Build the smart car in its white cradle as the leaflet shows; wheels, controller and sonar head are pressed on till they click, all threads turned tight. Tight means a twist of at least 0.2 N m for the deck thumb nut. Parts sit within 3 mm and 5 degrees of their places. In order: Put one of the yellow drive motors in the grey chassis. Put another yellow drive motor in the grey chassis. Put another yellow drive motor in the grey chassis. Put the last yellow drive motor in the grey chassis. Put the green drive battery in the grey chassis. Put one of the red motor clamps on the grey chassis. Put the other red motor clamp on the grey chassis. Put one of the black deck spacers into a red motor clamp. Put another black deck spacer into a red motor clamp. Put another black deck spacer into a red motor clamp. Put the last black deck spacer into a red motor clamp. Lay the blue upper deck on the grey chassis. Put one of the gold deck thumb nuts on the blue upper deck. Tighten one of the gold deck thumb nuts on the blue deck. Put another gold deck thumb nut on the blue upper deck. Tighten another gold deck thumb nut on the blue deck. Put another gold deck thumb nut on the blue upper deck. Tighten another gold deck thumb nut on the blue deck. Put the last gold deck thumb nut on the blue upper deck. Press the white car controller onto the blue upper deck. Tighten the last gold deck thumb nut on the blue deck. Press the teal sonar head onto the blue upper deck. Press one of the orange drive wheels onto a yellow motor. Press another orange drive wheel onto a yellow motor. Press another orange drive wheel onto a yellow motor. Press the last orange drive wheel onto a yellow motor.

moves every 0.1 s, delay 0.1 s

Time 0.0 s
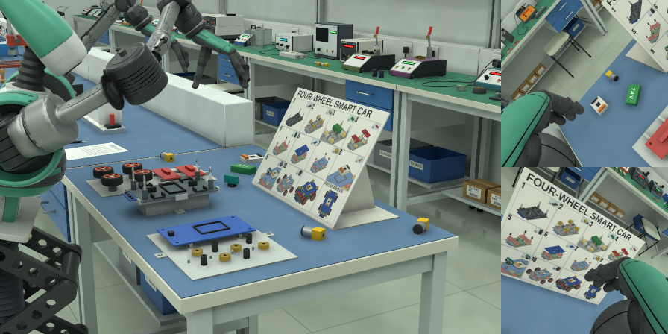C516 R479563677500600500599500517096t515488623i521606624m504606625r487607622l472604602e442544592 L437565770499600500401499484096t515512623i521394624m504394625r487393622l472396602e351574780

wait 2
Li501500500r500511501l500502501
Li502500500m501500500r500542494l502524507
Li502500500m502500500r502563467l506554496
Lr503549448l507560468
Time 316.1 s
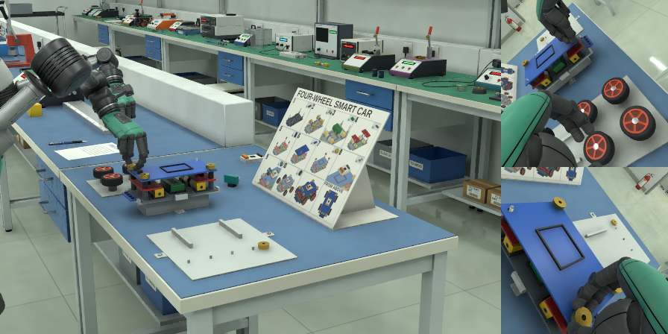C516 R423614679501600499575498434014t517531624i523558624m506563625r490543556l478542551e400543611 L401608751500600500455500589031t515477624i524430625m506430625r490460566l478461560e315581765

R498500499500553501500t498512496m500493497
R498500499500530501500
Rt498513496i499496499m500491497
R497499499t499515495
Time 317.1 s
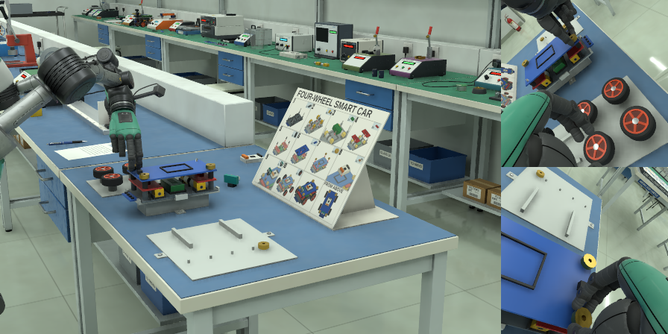C516 R424614679501600498528498404017t517529624i524559625m505564625r490543556l478542551e400549624 L401608751500600500455500589031t515477624i524430625m506430625r490460566l478461560e314581765

R497499500500439501500t499499500i500503500m500503500e502482463
R497499500500435501500t498496500i500506500m500505500r500500501l500499501
R497500499500435502500t497496500i500507501m500503500r500498504l500498503e515500446
R498501500500434502500t497496500i500506501m501502500r500499503
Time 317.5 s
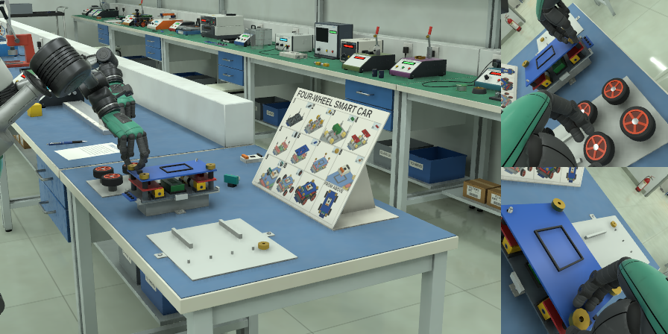C516 R423613679501600498588498453025t517526624i523564625m505568625r490543557l478542551e400543611 L401608751500600500455500589031t515477624i524430625m506430625r490460566l478461560e314581765

R499501500500434502500t499499500r500498506l501498505
R498499500500435501500i500502500r500500504l501500504
R497499500500436501500r500500504l501500502e512529442
R498500500501437501500r500500502l500500502
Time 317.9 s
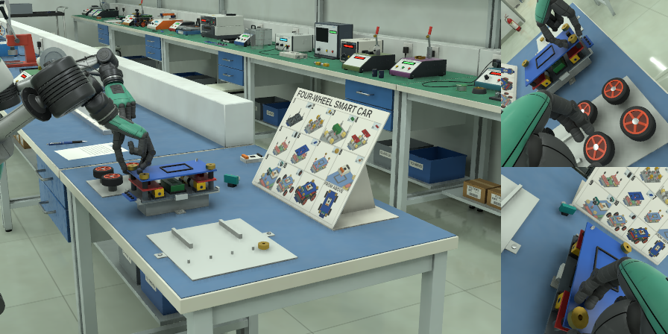C516 R423614679500600497592501539030t515524624i524568625m506569625r490541563l479540557e407549587 L401608751500600500455500589031t515477624i524430625m506430625r490460566l478461560e314581765

R499499500501441501500r500500502e507532460
R500500499501445501500r500500502l500500502
R501499500501447501500
R501499500501448501500r500499501
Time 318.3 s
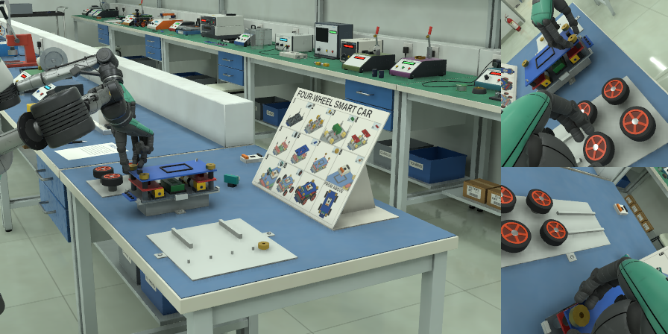C516 R423614678501600497537503593030t515524624i524569625m506569625r490541565l478540559e409561572 L401608751500600500455500589031t515477624i524430625m506430625r490460566l478461560e314582765

R501499500501448501500l501499501
R500499500501446501500
R500500501501442501500e513520533
R500500501500439501500
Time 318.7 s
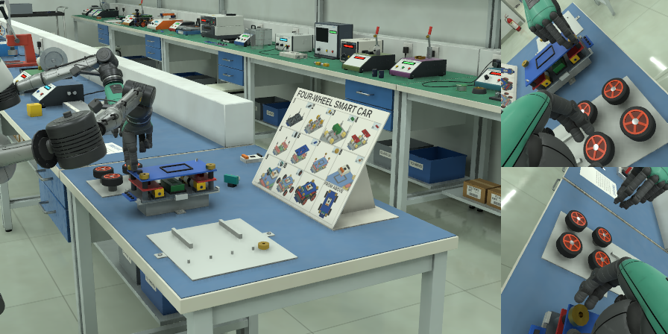C516 R423614678501600498464502593030t515524624i524569625m506569625r490540566l479539560e414572575 L401608751500600500455500589031t515477624i524430625m506430625r490460566l478461560e314581765

R500499501500437501500e508509555
R500500500500436501500
R500500500500436500500e498502563
R500500500499453500500
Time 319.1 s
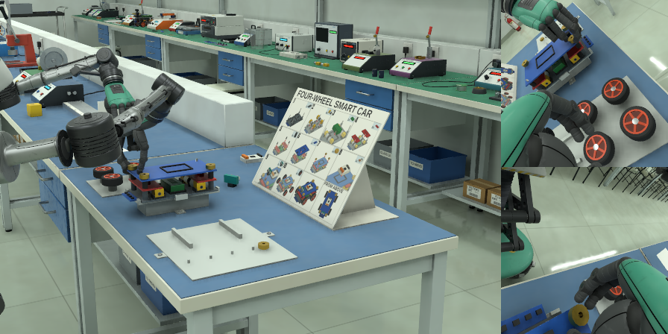C516 R423614678499600500406500533030t515524624i524569625m506569625r490540566l479539560e418577595 L401608751500600500455500589031t515477624i524430625m506430625r490460566l478461560e314581765

R500499501499477500500
hold
hold
hold
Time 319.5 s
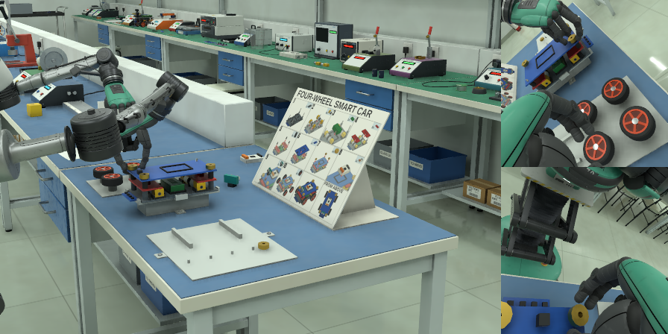C516 R423614679499600499400499502030t515524624i524569625m506569625r490540566l479539560e417577607 L401608751500600500455500589031t515477624i524430625m506430625r490460566l478461560e314581765

R499500499t500504500i500496500m500496500
R499500499500501499500t500505500i500495500m500495500
Rt500505500i500495500m500495500
R500500499t500505500i500496500m500496500
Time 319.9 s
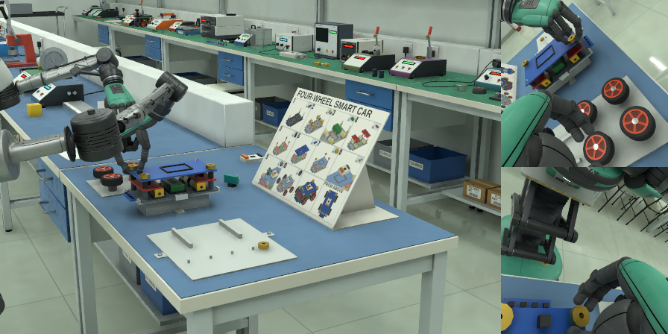C516 R423614678500600499400500503022t515528624i524565625m506565625r490540566l479539560e417577607 L401608751500600500455500589031t515477624i524430625m506430625r490460566l478461560e314581765

Rt500504499i500498499m500498499r500500499
R500500499500504500500t501509497i499496498m500495497r500500497l500500498
R500500499500523500500t502515495i499493498m500493497
R500499499500545499500r500500497l501500497e504498456
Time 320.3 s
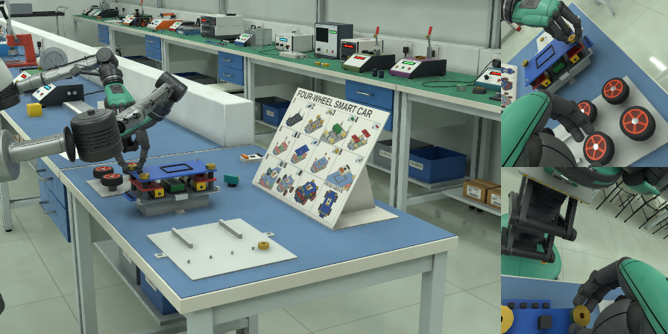C516 R423614678500600499400500505018t515530624i524563625m506564625r490540565l479539559e417577606 L401608751500600500455500589031t515477624i524430625m506430625r490460566l478461560e314581765

R500499499500559499500t502515495i499493498m499492497r500500497
R499499499501562500500m499491497r500500497l501501497e496492440
R500499499501563500500t502514496i499492498r500500497
R500499500501562499500r500500497l500500498e487482451
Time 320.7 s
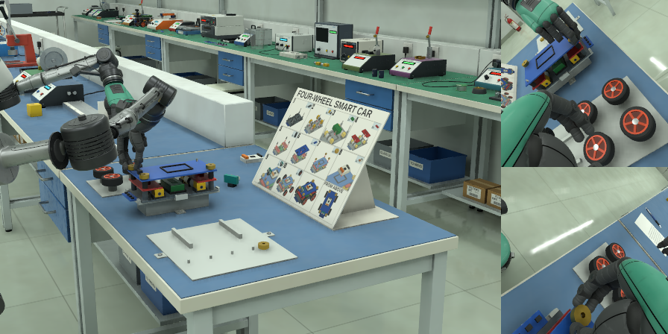C516 R423614678500600498435502576016t513532623i525562625m506565625r490540561l479539555e417576587 L401608751500600500455500589031t515477624i524430625m506430625r490460566l478461560e314581765

R501499501502559499500t505513496r500501497l500500498
R502499501502556499500
R503500501501554499500t506512496i498497499m500485494l500501498e487473487
R503500500500553499500m499487495r499501499
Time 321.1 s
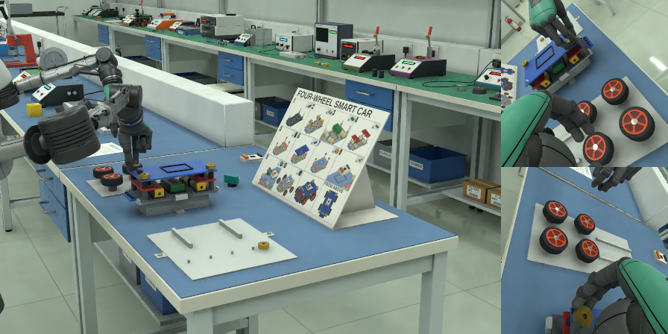C516 R422614678500600498508502600017t514532623i524559625m507569627r491541558l479540553e412569572 L400608751500600500455500589031t515477624i524430625m506430625r490460566l478461560e314581765

R504500499500554499500t502514496i499496498r499501499l500501499
R506500497500557499500l500501499
R508501496499561498500t499508497r500501499e492466536
R510503494498564499500t499506498i500499500m496486495r500501499l500501499e491467548
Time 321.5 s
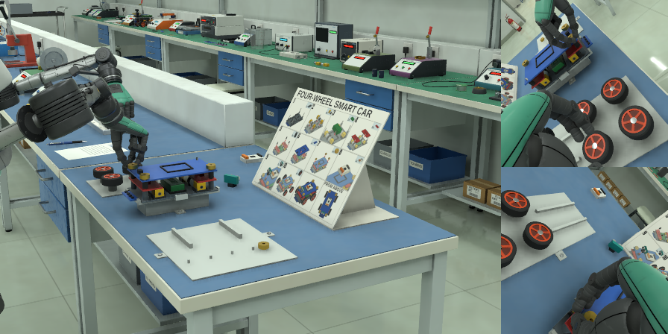C516 R420613681499600500572500569004t517543621i523555623m510568626r490542557l478541551e409558575 L400608751500600500455500589031t515477624i524430625m506430625r490460566l478461560e314581765

R510504492497565499500r500502499e490472555
R508505490498566500500m497493499e490482558
R506508487497566500500t498487504i501506502m498501502r500498510l501497509e490490558
R505508486497566500500e491499555
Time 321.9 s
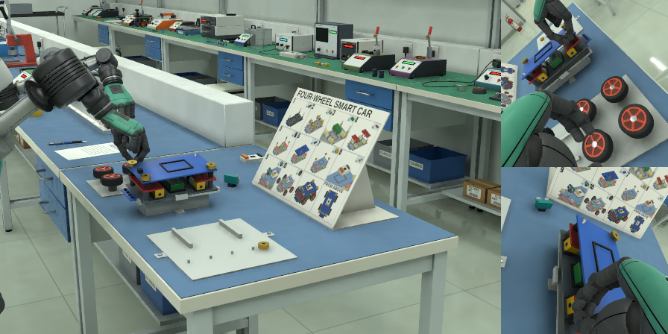C516 R422612682500600501600500490000t516544621i523556623m508553620r490543556l478542551e405547596 L400609752500600499455500589031t515477624i524430625m506430625r490460566l478461560e314581765

R504506487497562501500t499490503m499512507r500498508e492504548
R503506488498540501500m500516508r500500502
R501507487498517501500i500509503m499518509
R499499495501494500500i501512504m499520509
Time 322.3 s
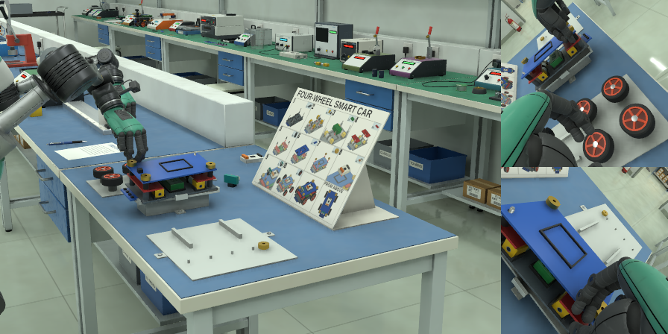C516 R423612682501600500573499432004t515532624i523552622m507550619r490540566l479539560e402547614 L401609752499600499455500589031t515477624i524430625m506430625r490460566l478461560e315581765

Ri501514504m498523510
R500500494i502514504m497524510
Ri502512503m496525509
R501504492499501500500m496526509
